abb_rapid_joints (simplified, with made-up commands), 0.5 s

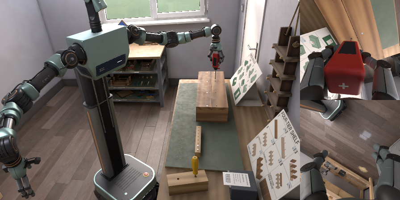R joints 10 73 63 71 -107 4, 333 -675 1070, -24 13 -96, 84 -47 -28, 112, tips 0 -65 146, 12 65 147, -12 64 147. L joints 32 64 53 54 -99 -33, 436 710 1096, 6 -3 -100, -100 0 -6, 35, tips 0 24 144, 12 -28 146, -12 -28 147. Torso joints 842. Base. Camera 1190 -800 1784, -60 62 -51, 75 65 -10
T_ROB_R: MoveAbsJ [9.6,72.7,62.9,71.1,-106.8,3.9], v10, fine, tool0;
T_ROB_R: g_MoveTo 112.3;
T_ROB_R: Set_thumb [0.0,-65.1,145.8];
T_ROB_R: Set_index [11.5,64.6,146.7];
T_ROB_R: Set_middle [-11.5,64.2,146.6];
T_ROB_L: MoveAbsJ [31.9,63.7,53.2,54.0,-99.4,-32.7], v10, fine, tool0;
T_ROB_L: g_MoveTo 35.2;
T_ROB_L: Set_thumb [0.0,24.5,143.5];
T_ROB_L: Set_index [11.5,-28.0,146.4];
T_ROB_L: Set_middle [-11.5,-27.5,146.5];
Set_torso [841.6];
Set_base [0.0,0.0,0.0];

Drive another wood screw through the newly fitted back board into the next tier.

T_ROB_R: MoveAbsJ [9.8,72.6,63.4,70.9,-107.1,4.4], v10, fine, tool0;
T_ROB_R: Set_thumb [0.0,-65.8,145.5];
T_ROB_R: Set_index [11.5,65.0,146.8];
T_ROB_R: Set_middle [-11.5,64.7,146.8];
T_ROB_L: MoveAbsJ [32.3,62.3,51.2,52.7,-98.0,-33.9], v20, fine, tool0;
T_ROB_L: g_MoveTo 20.1;
T_ROB_L: Set_thumb [0.0,-7.7,128.4];
T_ROB_L: Set_index [11.5,1.1,136.4];
T_ROB_L: Set_middle [-11.5,1.3,135.6];
Set_base [0.0,-0.2,0.0];
